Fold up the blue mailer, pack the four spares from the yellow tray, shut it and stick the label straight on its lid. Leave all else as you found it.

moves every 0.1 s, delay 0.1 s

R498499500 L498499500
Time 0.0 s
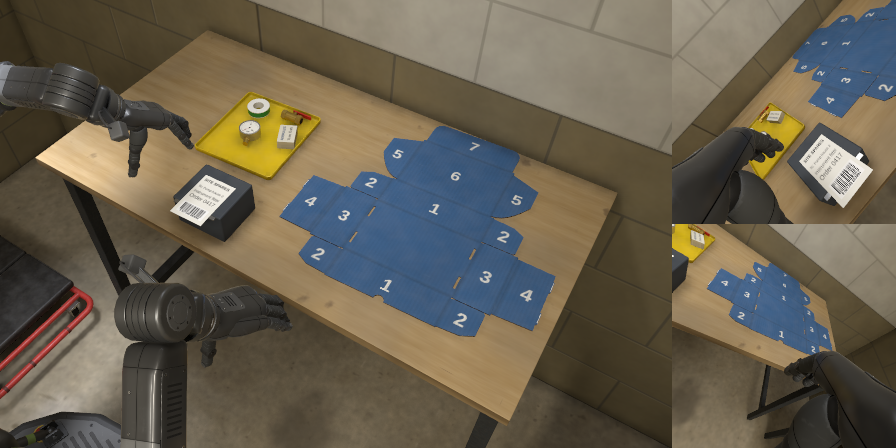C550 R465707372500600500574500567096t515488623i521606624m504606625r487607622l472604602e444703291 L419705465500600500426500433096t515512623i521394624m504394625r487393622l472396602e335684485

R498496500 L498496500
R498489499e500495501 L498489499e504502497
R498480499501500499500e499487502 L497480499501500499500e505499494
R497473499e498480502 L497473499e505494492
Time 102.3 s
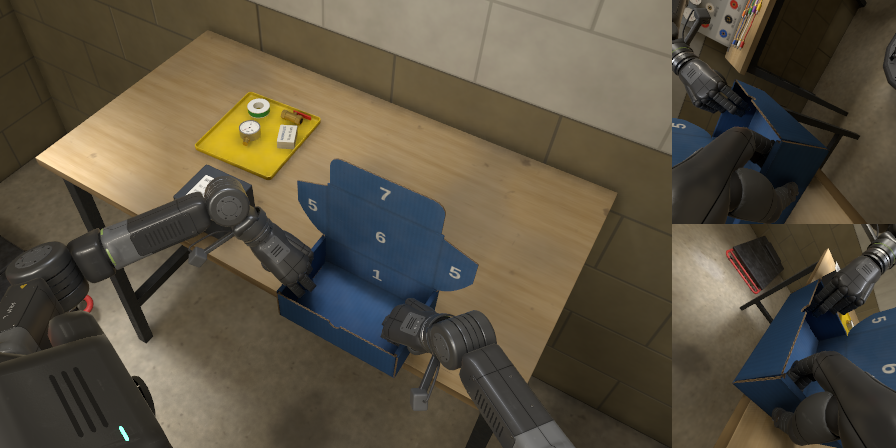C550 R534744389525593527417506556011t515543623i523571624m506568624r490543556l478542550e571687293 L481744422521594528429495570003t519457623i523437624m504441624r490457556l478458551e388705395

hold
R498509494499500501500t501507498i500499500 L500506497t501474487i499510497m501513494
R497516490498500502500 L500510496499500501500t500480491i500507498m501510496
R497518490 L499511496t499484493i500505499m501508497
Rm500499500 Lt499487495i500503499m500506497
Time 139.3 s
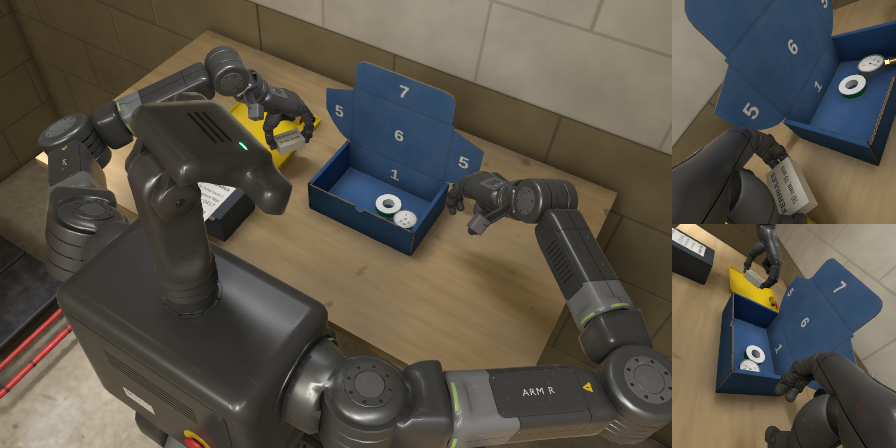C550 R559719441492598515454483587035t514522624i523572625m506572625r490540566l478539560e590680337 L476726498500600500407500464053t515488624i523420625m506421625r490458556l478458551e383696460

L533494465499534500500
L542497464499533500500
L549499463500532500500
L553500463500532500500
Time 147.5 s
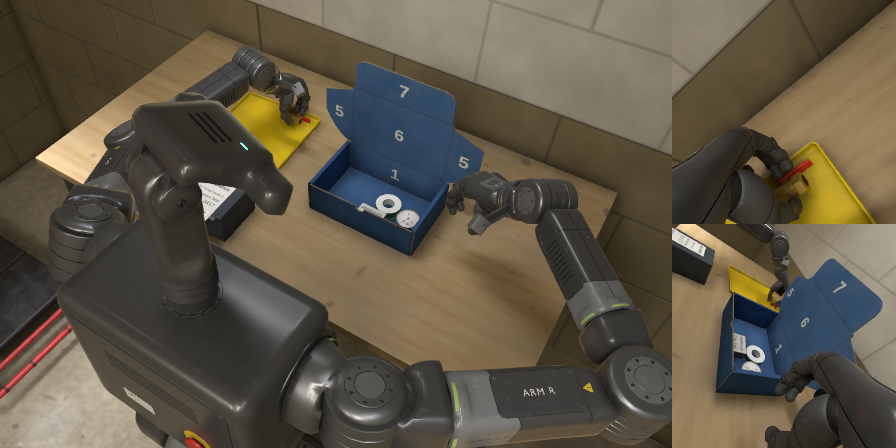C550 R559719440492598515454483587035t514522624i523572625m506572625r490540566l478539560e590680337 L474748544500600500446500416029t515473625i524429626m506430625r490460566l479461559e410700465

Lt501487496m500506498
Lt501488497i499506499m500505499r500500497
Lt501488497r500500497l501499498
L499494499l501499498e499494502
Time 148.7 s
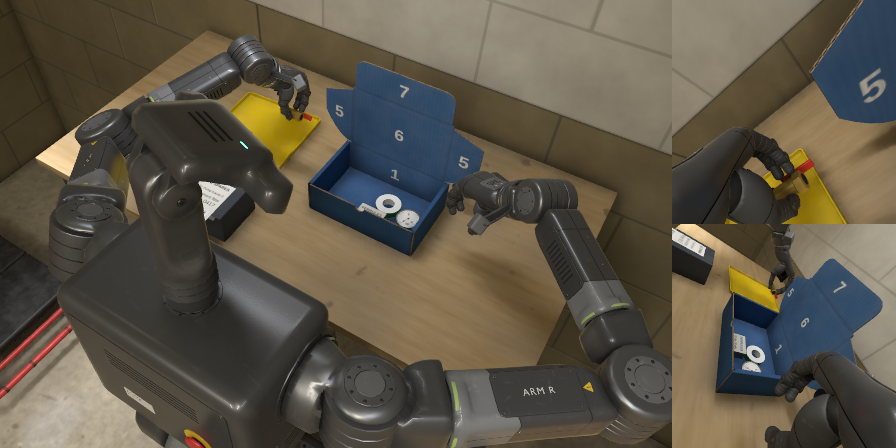C550 R559719441492598515454483587035t514522624i523572625m506572625r490540566l478539560e590680337 L476730525500600501446500416022t515469624i524433625m506431625r490459557l478459551e398696464

L515485437e492500498
L522488442e506500502
L531490446r500498499e519502504
L540493451e534505506
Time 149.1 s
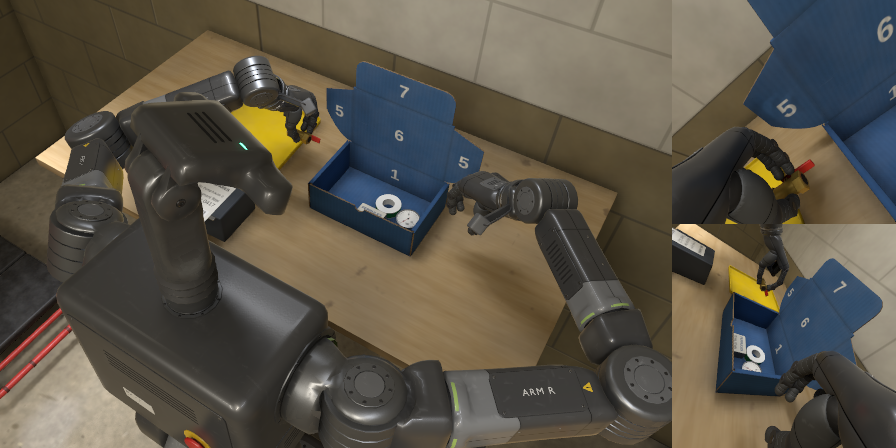C550 R559720441492599515454483587035t514522624i523572625m506572625r490540566l478539560e590680337 L483725502500600501446500416021t515469624i523433625m506431626r490458556l478459551e394697463

L548496455e545506505
L549502461e549507503
L547507467e547509499
L536519476e535512496
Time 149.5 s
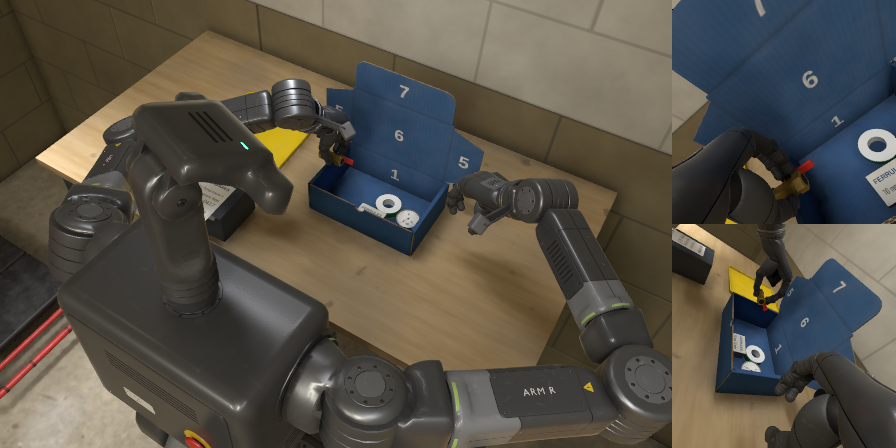C550 R559719441492598515454483587035t514522624i523572625m506572625r490540566l478539560e590680337 L501725485500600500446500416021t515469624i523433625m506431626r490457556l478459551e409699465

L520533486e517516493
L506542495e501519492
L499544498e495520492
L498537500e495517493
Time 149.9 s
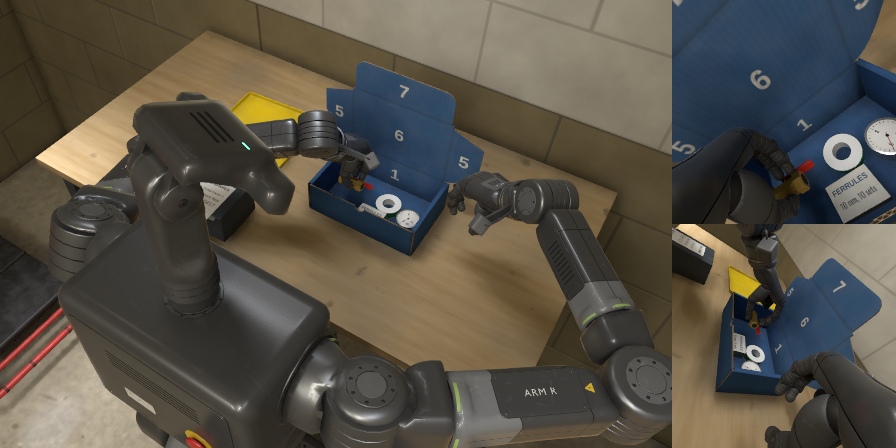C550 R559720440492598515454483587035t514522624i523572625m506572625r490540566l478539560e590680337 L509738480499600500446500416021t515469624i523433625m506431626r490457556l478459551e418705463

L498526500e496512495
L499514500e498506497
L499505499
hold
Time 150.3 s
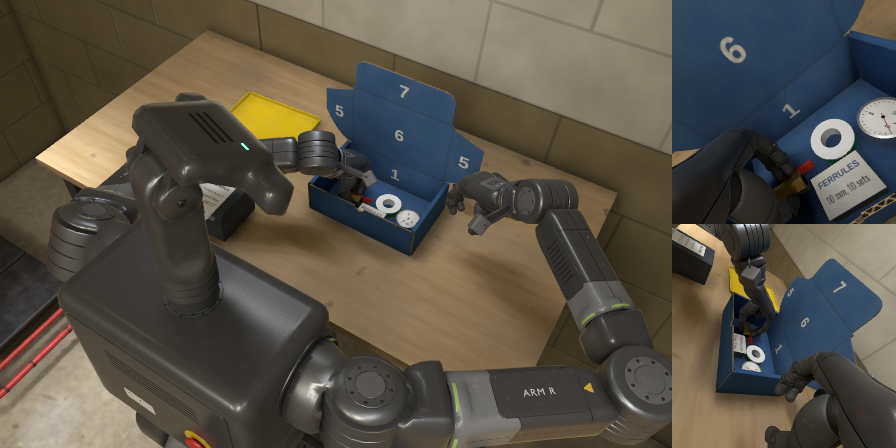C550 R559719440492598515454483587035t514522624i523572625m506572625r490540566l478539560e590680337 L509747480500600500446500416021t515469624i523434625m506431625r490457556l478459551e416710461

Lt503488497
hold
L499499500500500500500
hold
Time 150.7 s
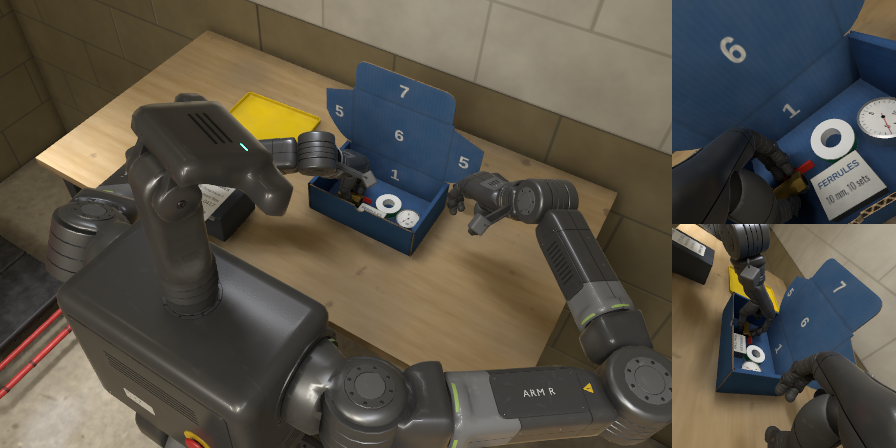C550 R559719440492598515454483587035t514522624i523572625m506572625r490540566l478539560e590680337 L509747480500600501446501416021t515469624i523434625m506432625r490457556l478459551e416710461

hold
hold
L499498499
hold
hold
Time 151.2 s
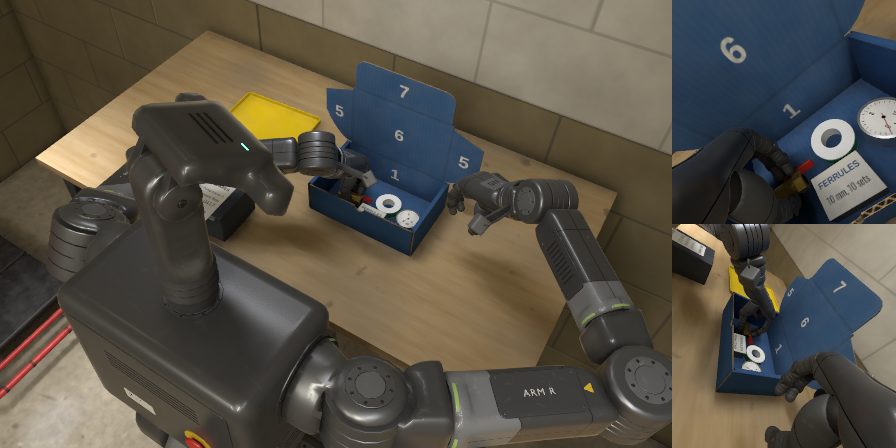C550 R559720440492598515454483587035t514522624i523572625m506572625r490540566l478539560e590680337 L509747481500600501446501416021t516469624i523434625m506432625r490457556l478459551e416710461

hold
Lt501489497i499505499m500506498
L499499500t500495499i500502500m500503499
Lt500501500i500500499m500500499
Li500499500m500499500
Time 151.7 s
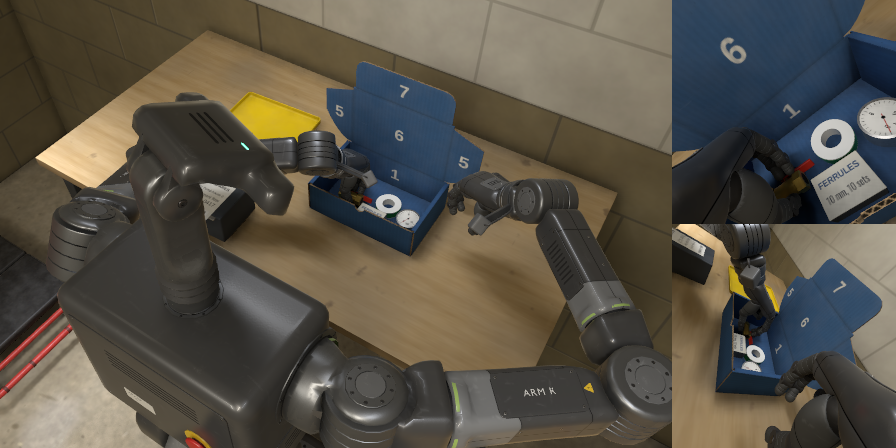C550 R559719440492598515454483587035t514522624i523572625m506572625r490540566l478539560e590680337 L509747480500600501446501416022t516469624i523433626m506431626r490457556l478459551e416710461

Lt500502500i500498500m500498500
Lt500502500i500497501m500497501
Lt500503500i500496500m500496500
Lt500508500i500492500m500495500r500501502l500501503
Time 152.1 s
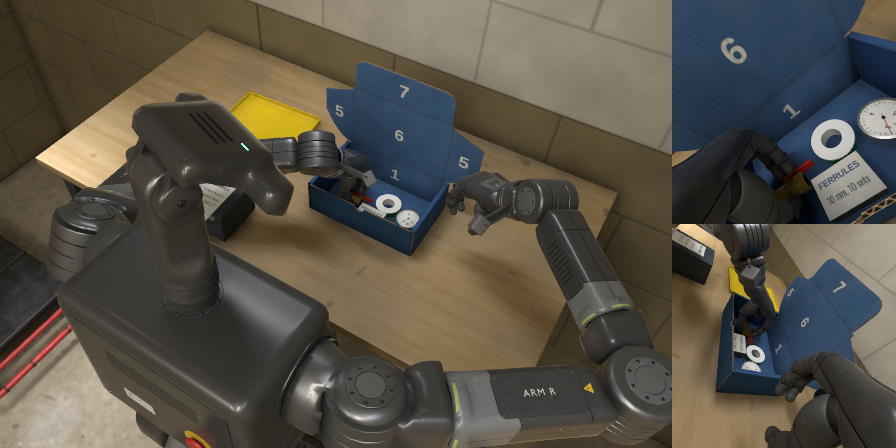C550 R559719440492598515454483587035t514522624i523572625m506572625r490540566l478539560e590680337 L509747481500600501446501416026t516472624i523432626m506430626r490457556l478459551e416710461

Lm500497500r500502506
Lt499506500i500497500m500499500r500502504l501503504
L499499499i500501500r500503504l501501504
R498492502499503502500 L499493499r500502503l501501504
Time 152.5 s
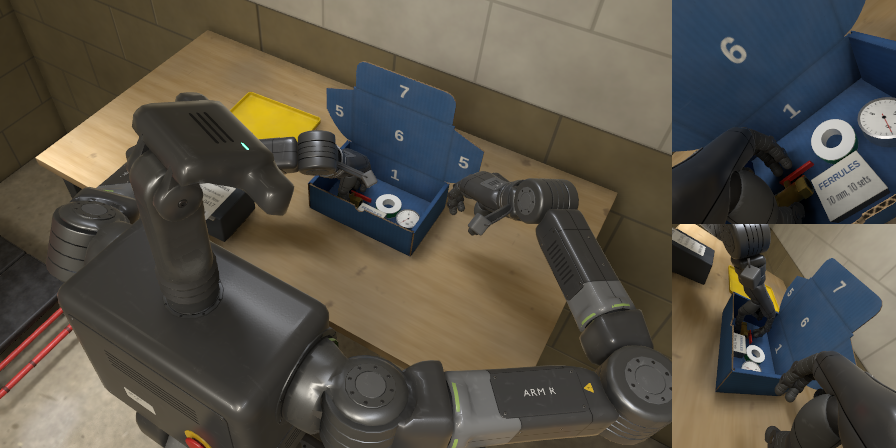C550 R559720440492598515454483587035t514522624i523572625m506572625r490540566l478539560e590680337 L509747481500600501446501416039t516479624i523424626m506425626r490459560l478460554e416710461

R496482506498509505500 L499484499499500500500r500501503
R494466513497517509500 L500468499r500500502l500500502
R491452518496524513500 L501453498r500500502
R490443522496528516500 L495445503498500497500l500500501
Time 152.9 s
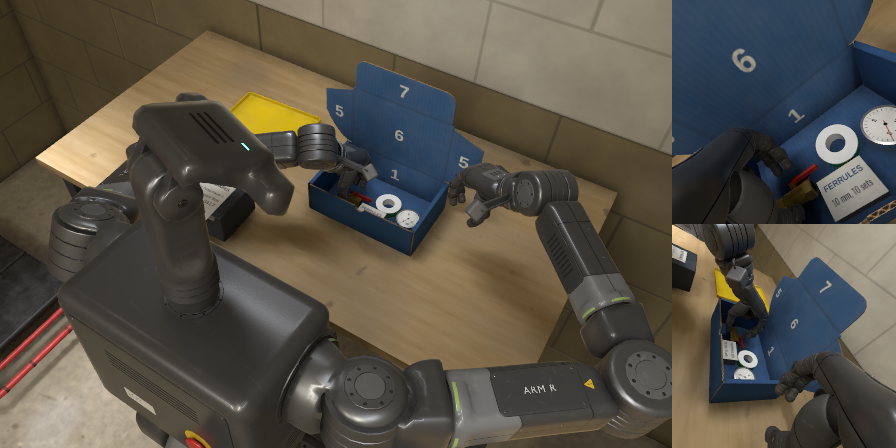C550 R558713443487598514465482592035t514522624i523572625m506572625r490540566l478539560e590678339 L509742480500600500446500416039t515480624i523426626m506426626r490461564l479461558e417708462

R490440524495530517500e496470521 L484448513495500493500r500499501
R491444526495529516500 L468458525492499487500r500499501
R490449529495528515500 L455467535488500482500e441492499
R491459532496525514500 L448474540486500479500e434495493
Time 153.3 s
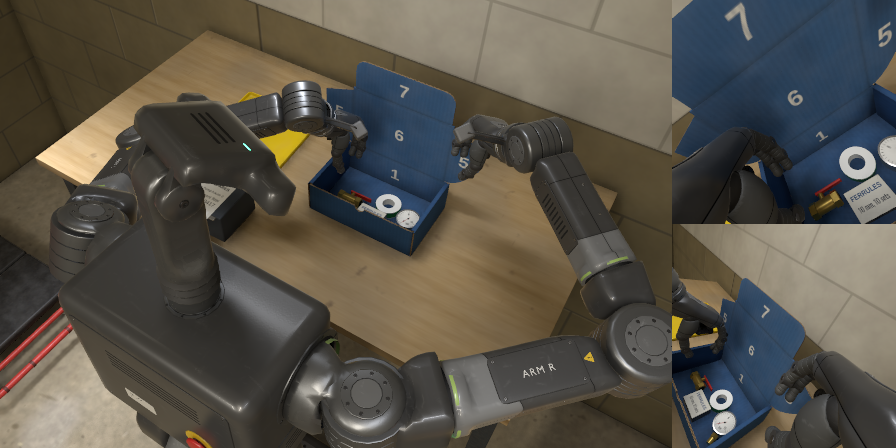C550 R555691452472595516506485599035t514522624i523572625m506572625r490540566l478539560e588667347 L505722485509599494446500416039t515480624i523426626m506426626r490460565l479461559e411701465

R492466535496523513500 L449475542486500478500e440495489
R495473540497520511500 L456476540487499478500
R497481542497517509500 L468477538487499479500
R498487540498514508500 L482479536487499480500
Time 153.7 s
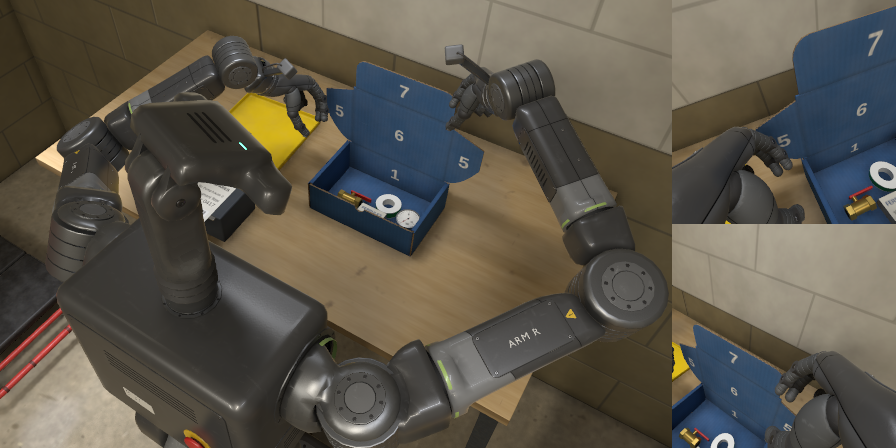C550 R551677466461590521538495592035t514522624i523572625m506572625r490540566l478539560e583659360 L486712500536590477446500416039t515480624i523426626m506426626r490460566l479461559e388699461

R499491534499511506500 L496481533488500481500
R500495522499507504500 L511483529488500482500
L523484528489500482500
L524488519492500486500
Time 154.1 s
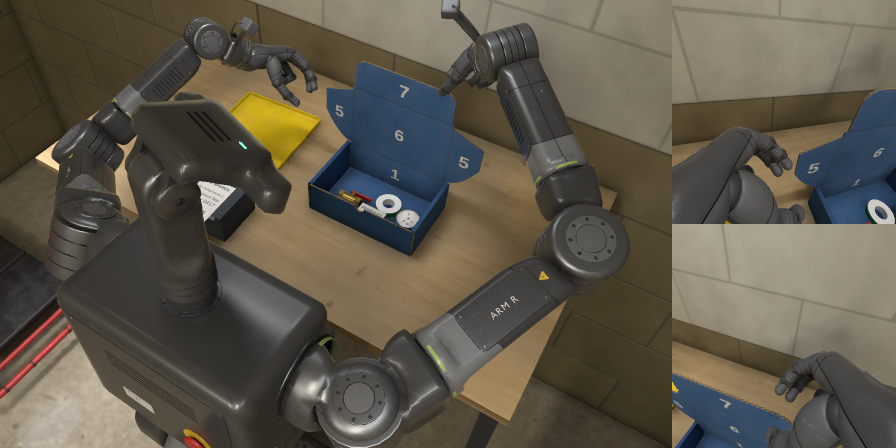C550 R550673481457587525552501585035t514522624i523572625m506572625r490540566l478539560e575656373 L484704513558572463447499415039t515480624i523426626m506426626r490460566l479461559e389700461

L515494508496499493500
L504497500
hold
L499499499500500500500
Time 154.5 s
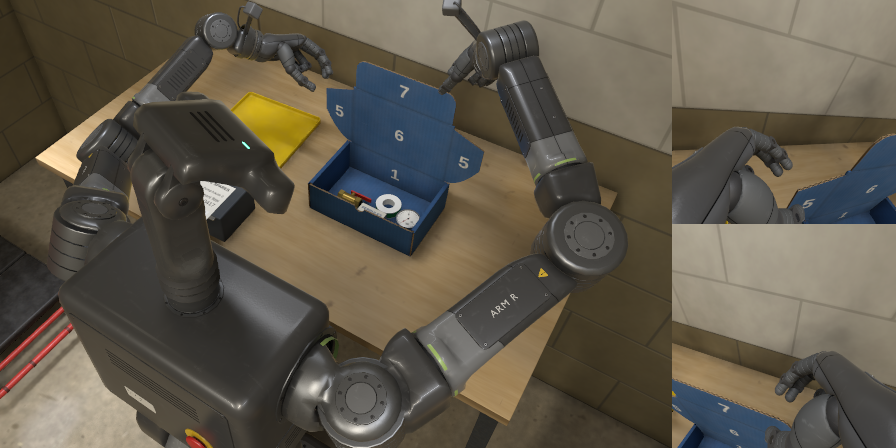C550 R551673481457587525553502585035t514522624i523572625m506572625r490540566l478539560e575655374 L490701519567561458447500415039t515480624i523426626m506426626r490460566l479461559e397701463

R500499499
hold
L501499498
hold
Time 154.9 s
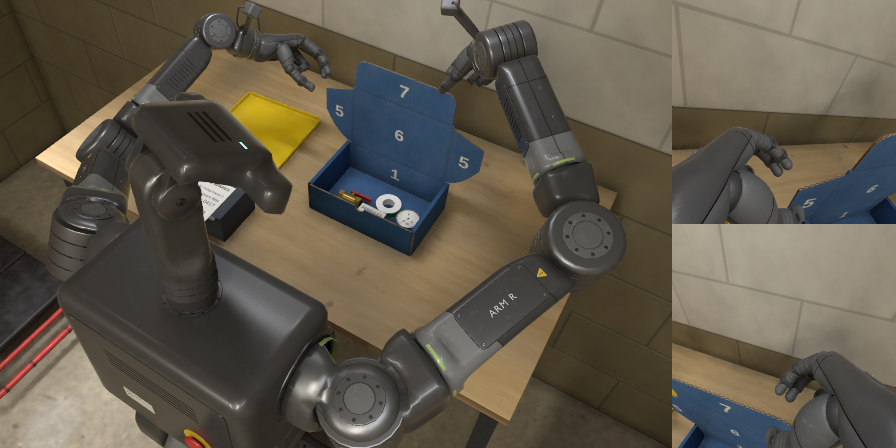C550 R550673481457587525553502585035t514522624i523572625m506572625r490540566l478539560e575655374 L490701519567561458447500415039t515480624i523426626m506426626r490460566l479461559e397701463

L500499497
L501499497
R501498498
hold
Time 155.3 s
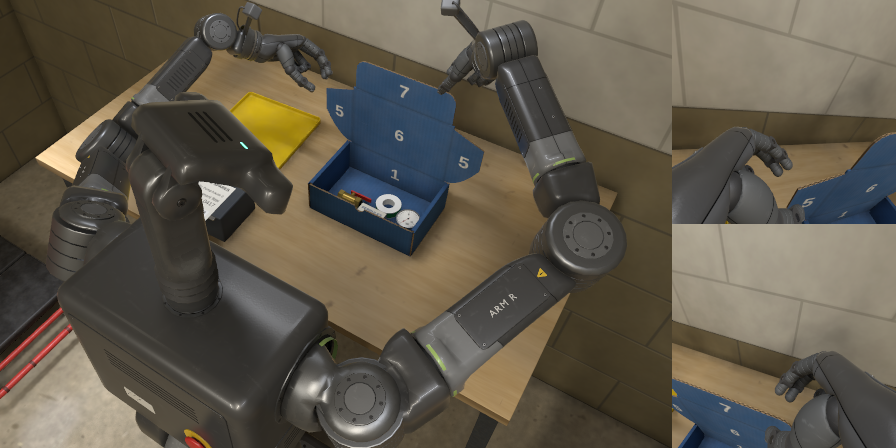C550 R550673481457587525553502585035t514522624i523572625m506572625r490540566l478539560e575655374 L490701518567561458447500415039t515480624i523426626m506426626r490460566l479461559e397702463

hold
hold
R495509501501501500500t501501500i500498500m500498500e500502501 L507504494t500498500i500503500m500503500
R490519504t501504500i500495500m500495500e500505501 L513510491t500495500i500505500m500506500
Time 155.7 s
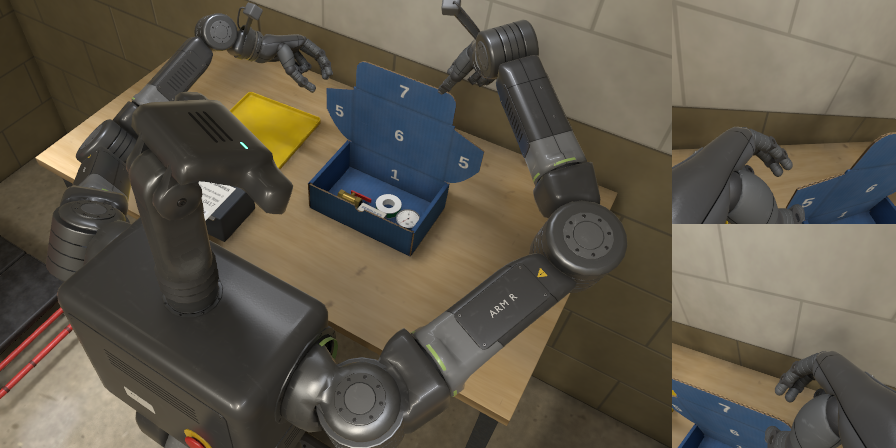C550 R550673481457587525553502585034t514522624i523572625m506572625r490540566l478539560e575655374 L490701518567561458447500415039t515480624i523426626m506426626r490460566l479461559e397702463

R487525505501500499500 L518514489t500495500i500505500
R489522505501500499500t500504500i500495500m500495500 L517513490t500495500i500505500m500506500
R492514502t500503500i500495500m500495500 L512509492500501500500t500496500i500505500m500506500
Rt500503500i500495500m500495500 Lt500496500i500506500m500506500
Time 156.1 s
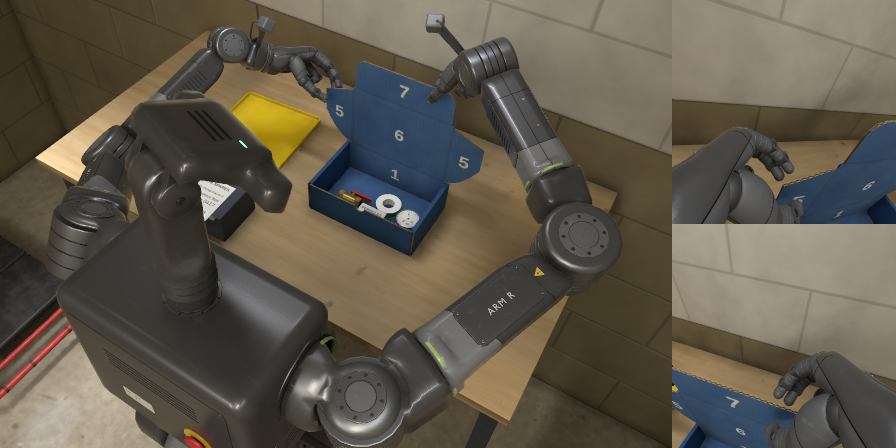C550 R546683484458587526553500585025t515527624i523566625m506566625r490540566l478539560e575658375 L497707515567561458447499415027t515475624i523432626m506433626r490460566l479461559e399704462

R499498498t500503500i500495500m500495500 Lt500496500i500506500m500506500
Rt500503500i500495500m500495500 Lt500495500i500506500m500506500
Rt500504500i500495500m500495500 Lt500495500i500506500m500506500
Ri500495500m500495500 L500499499t500495500i500506500m500506500
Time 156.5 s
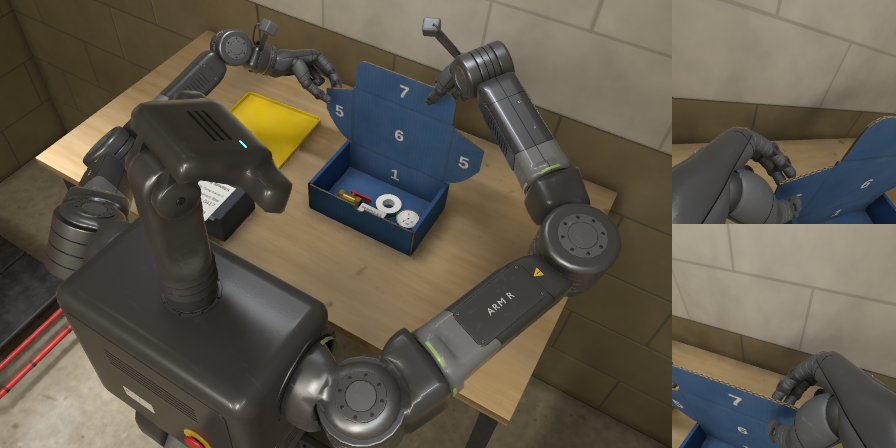C550 R545683484458587527553500585015t515530624i524560625m506560625r490540566l478539560e575658375 L497707514566561457446499416014t515470625i523440626m506440626r490460566l479461559e400705462

Rt500504500i500495500m500495500 Lt500495500i500506500m500506500
Rt499504500i500495500m500495500 Lt500495500i500506500m500506500
Rt499504500i500494500m500495500 Lt500495500i500506500
R500499498502500499500t500504500m500496500 Lt500495500m500503499
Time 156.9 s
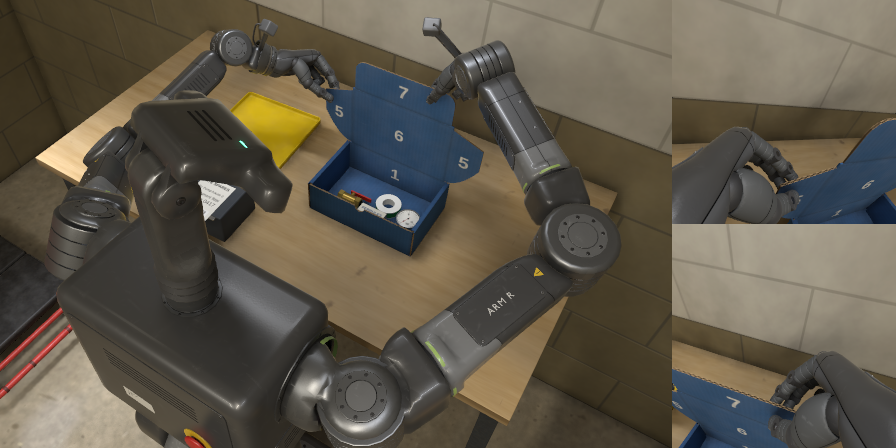C550 R546683484458587527553500585004t515534624i524554626m506554625r490540566l478539560e575658375 L497707514566561457446499416002t515464625i523447626m506447626r490460566l479461559e400705462

R497500493509500494500t500504500 Lt500496498m500503498
R494501487518501489500t500501500i500497499m500499499 Lt501489496i499505498m499506497r500500498l500500498
R491503483523500485500t501507498i499495498m500497498r500500499l501501499 Lt501483493i498508496m499508495r500500497l501500497
R490505482525500484500t501513495i498491496m500494496r500500497l501500497 Lt502482493m499509495
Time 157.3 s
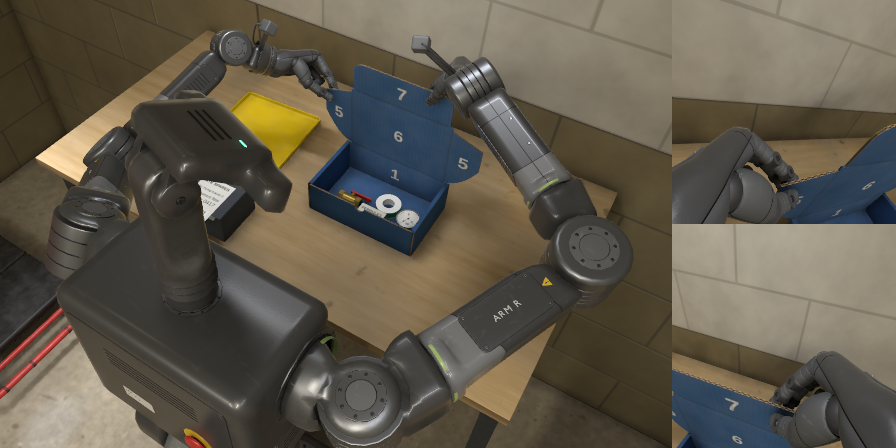C550 R544683482467585540553482583001t515536625i524552626m506552625r490540566l478539560e578659371 L497707514566561457446499416000t515463624i524450626m506449626r490460565l479461558e400705462

R490508483525500484500t501516494i497490496m500492496 Lt502482493i498507497m499509495r500500497l501499497
R490510484526500484500i496489495r500500497l501500497 Lr500500497
R491512486526499484500m499493497r500500497l501500497e507543487 Ll500500498
R492515487526500484500t500513495i496487495e503548489 Li498506498r500500497l500500498
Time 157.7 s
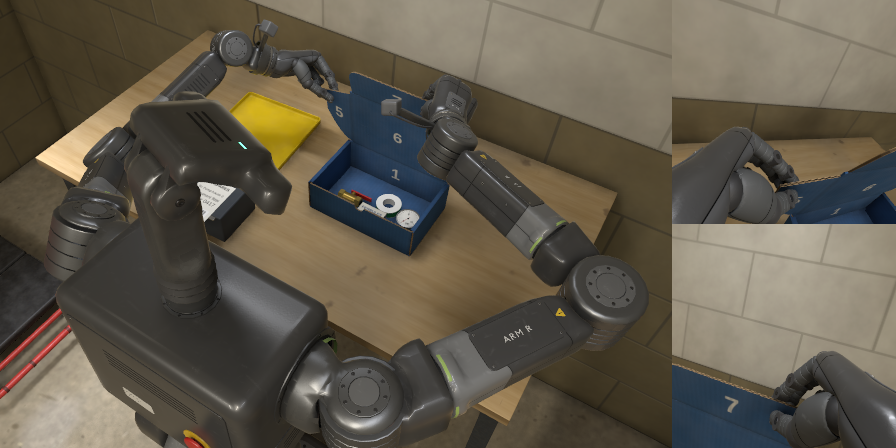C550 R541684477484572568545444570000t516539624i524553626m507551625r490540563l479539556e583669363 L498707514566561457446500416000t514463624i523451625m506448625r490460561l479460555e400705462

R493518489525500484500r500500497l500500498e499552490
R494521490524500484500r500501497l500500498e495554491 Li499505498m499510495r500499497l500499498
R495526491521500486500t498511496i496486495l500500498e493551490
R496531493518500489500t498510496i495485494r500501497l500501498e491546491
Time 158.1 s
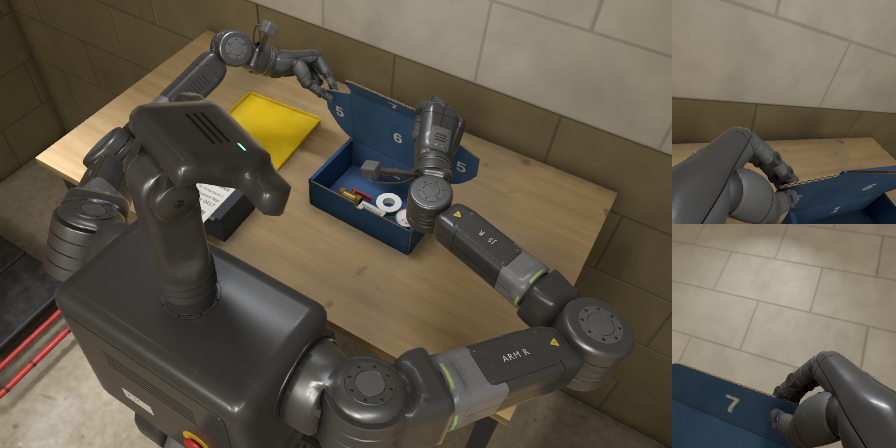C550 R539687473496547588529416546000t517541623i525555627m506552625r490540559l479539554e584687358 L497707514566561457446500416000t514463624i523451625m506448626r490460558l479460553e400705462

R498533496514501491500e490539493 L500498500t503482494i498507497r499499499l500499499
R500534499513501491500e489535495
R503532502513501491500t500513496i498489496m499491495r500501499l500501499
R504530504512500492500 Lr500498499l500499499
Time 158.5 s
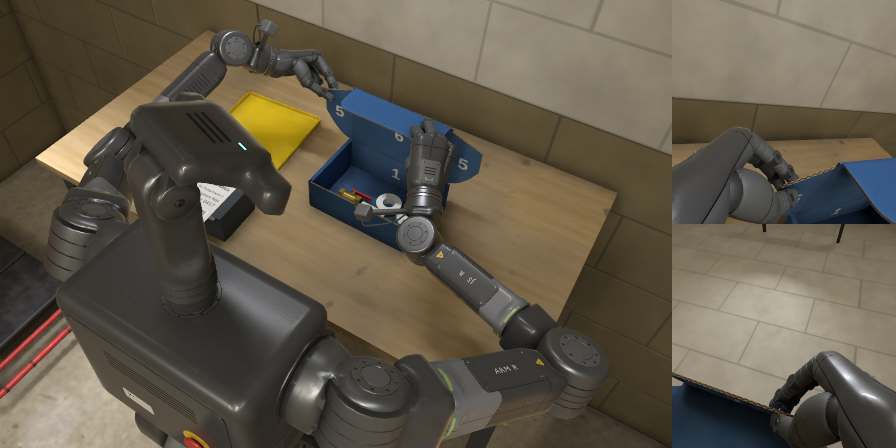C550 R538697471502528596518405527000t514537624i523550625m507553626r490541557l479540552e580702355 L498707514567561457446500416000t515462624i524449626m506449625r490459557l478459552e400705462

R504523504507500495500t502516494i498493497r500501499l500501499
hold
hold
Rt503514495i498491496r499502499l500501500
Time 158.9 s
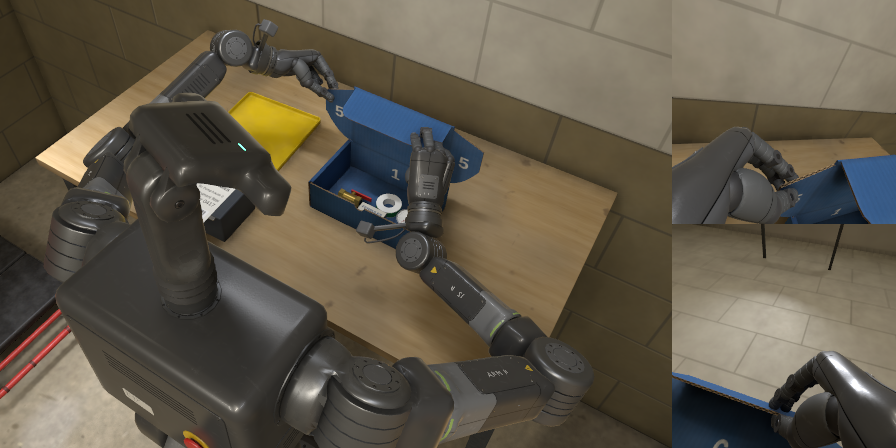C550 R538701472503516599511402516002t513538624i523551626m507558626r490542556l478541551e577709356 L497707514566561457446500416000t515462624i524449626m505449625r490457556l478458551e400705462

R501509501
R501505500495500502500t502507498i499495499m499493498r500501500
R500498498491500505500t500501500i499500500m500499500r501499500l500499500 Li497509496m500508496
R499491497489499507500t500499500i499501500m500501500
R499486497488499507500t500499500i500502500m500502500r500499500
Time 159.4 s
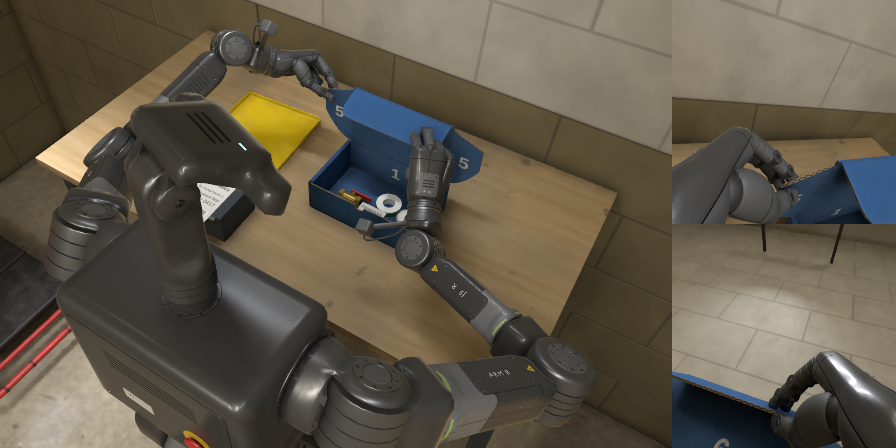C550 R538701472503522598514403521004t513537624i524553626m507558627r490543556l478542551e577708355 L498707514566561457446499416000t515462624i524449625m506449625r490457556l478458551e400705462

R499483494490500506500t500498500i499502500m500502500
R499483486493500504500t500497500i499502500m500503500e510482493
R503485479494500504500t501491500i500513500m500507499r500499502l501499503
R509486474494499505500t501488500i500516498m499510499r500499506
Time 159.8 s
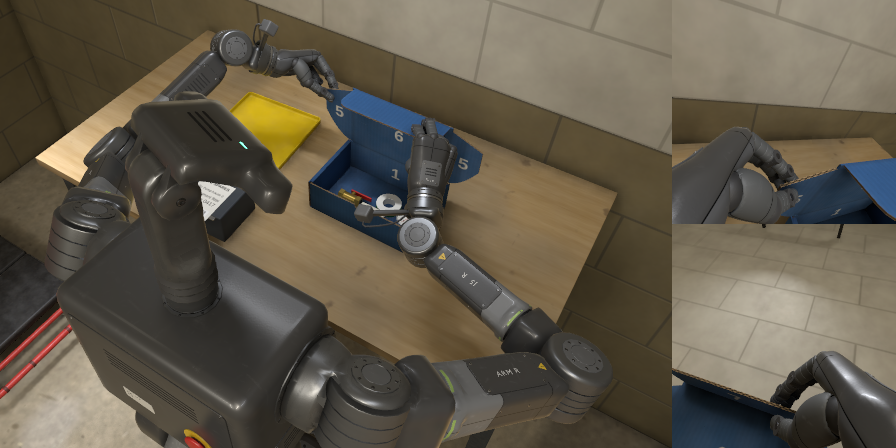C550 R537695469500533594521408532010t513534624i523558627m507561626r490542556l478541551e581703354 L497707514566561457446499416000t515462624i523450625m506449626r490457556l478458551e400705462

R518489475491498510500t501491500i500517498m499507499r500499505l501499506
R528491479487496515500t501496500i500507498e516470467
R538493485482495520500i500499500r500500502e516461465
R545494488479494524500i500495500r500500502l500500502e514454465
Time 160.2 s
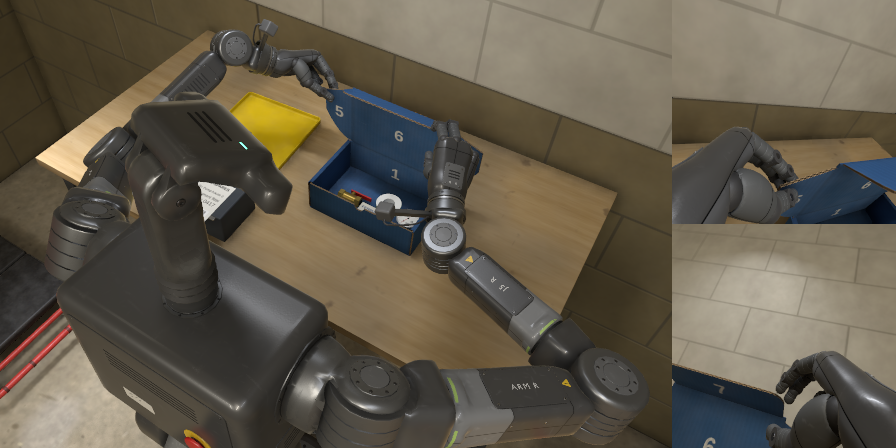C550 R545692460491546589533417546032t514525624i523574625m506569625r490541561l479540557e586694343 L497707514566561457446500416000t515462624i523450625m506449626r490457556l478458551e400705462

R545497492478494525500l500500502
R540499495480495524500r500500502
R533500499482495521500r500500502
R523502501486496516500
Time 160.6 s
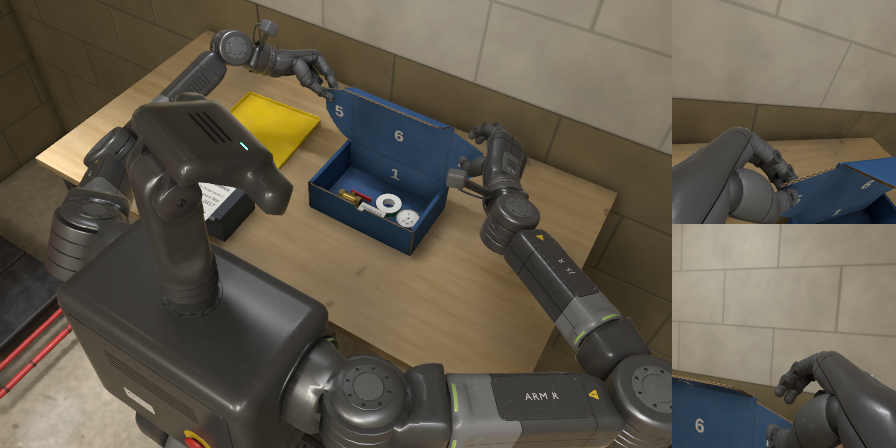C550 R561692457467561572550447568030t515525624i523569625m506569625r490541564l478540559e591677332 L497707514566561457446500416000t515462624i523449625m506449626r490457556l478458551e400705462

R515502502491498511500r500500502l501499501
R508504503493498508500
R507504503494499507500
R506504504494498507500
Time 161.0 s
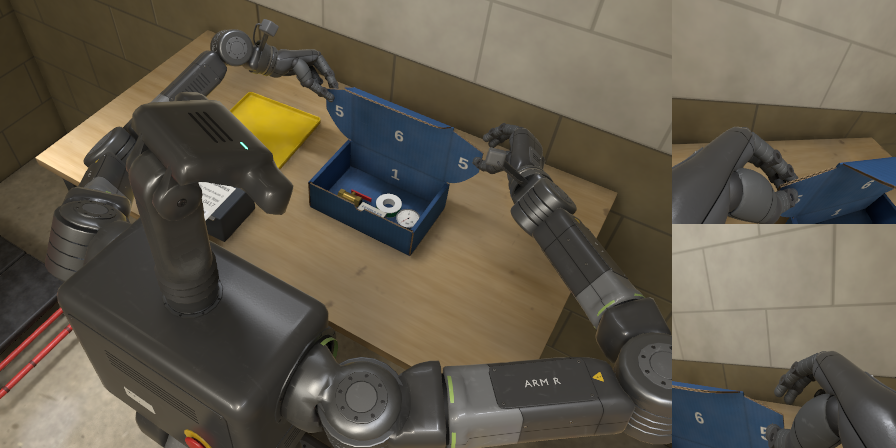C550 R567694458455564562554465576030t515525624i523569625m506569625r490540566l479539560e590666332 L498707514566561457446499416000t515462624i523449625m506449626r490457556l478458551e400705462

R504505504493498507500e492462516
R504505505493497507500e484445523
R509502504495499506500e480444525
R512500504496501505500e483461522
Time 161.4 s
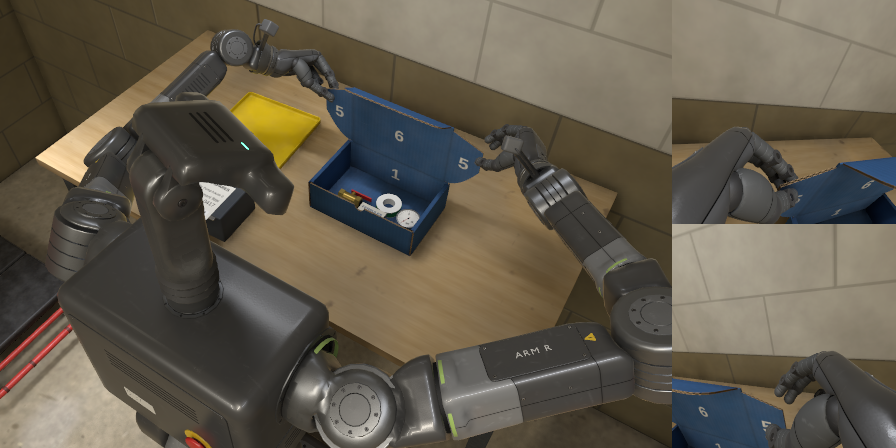C550 R568696460447565555554477581030t515525624i523569625m506569625r490541566l479539560e587651338 L498707514566561457446499416000t515462624i523449625m506449626r490457556l478458551e400705462

R508504503495500506500e490482517
R505507504494499506500e493492517
R504508505494499506500e493494518
R504506506495499506500e494496517
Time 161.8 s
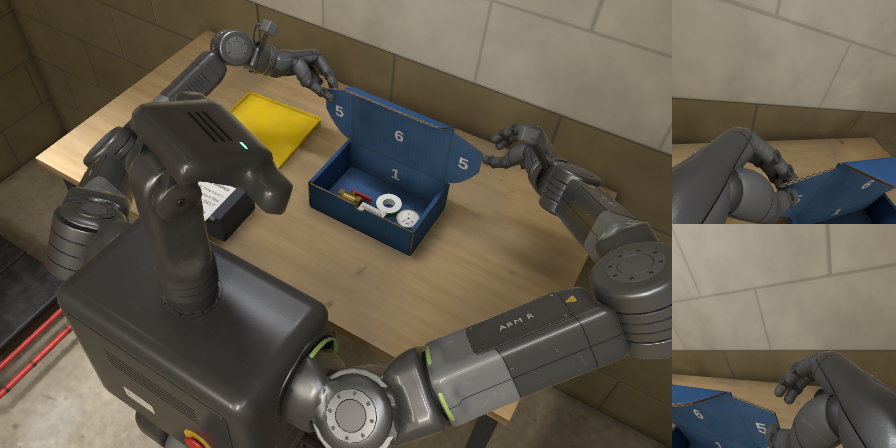C550 R572697462442564550555486582030t515525624i523569625m506569625r490541566l479539560e582640345 L498707514566561457446500416000t515462624i523449625m506449626r490457556l478458551e400705462

R504505506496499506500e496500515
R504506505495499505500e497503514
R504506505495499505500e497504514
R504504505495499505500e497503512
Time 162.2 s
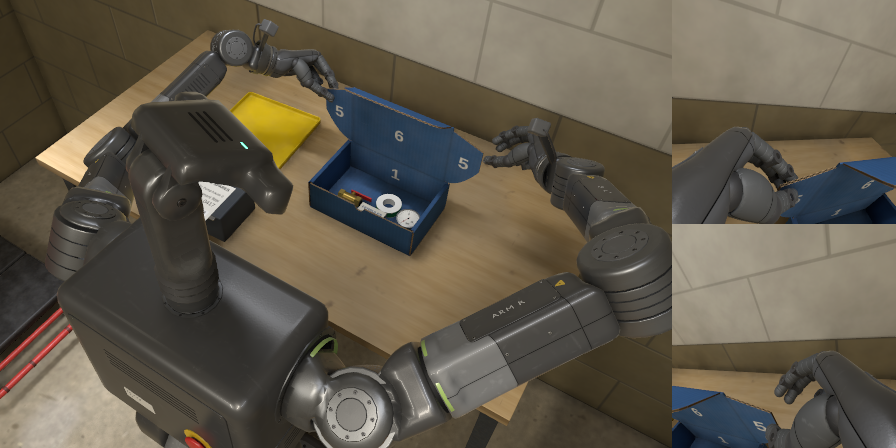C550 R573700464436563545555495584030t515525624i523569625m506569625r490541566l479539560e580640351 L498707514566561457446499416000t515462624i523449625m506449626r490457556l478458551e400705462

R502503503
hold
hold
hold
hold
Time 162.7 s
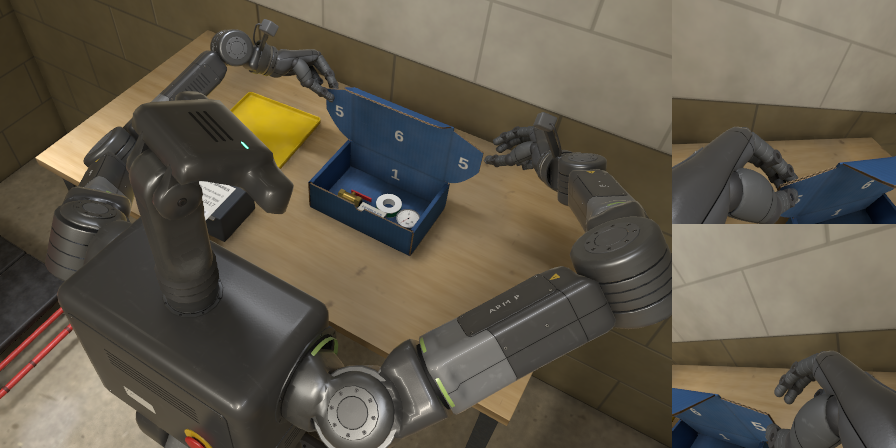C550 R574701465434562542554500584030t515525624i523569625m506569625r490541566l479539560e580641354 L498707514566561457446499416000t515462624i523449625m506449626r490457556l478458551e400705462

R500499499
R500499500
R499499500
hold
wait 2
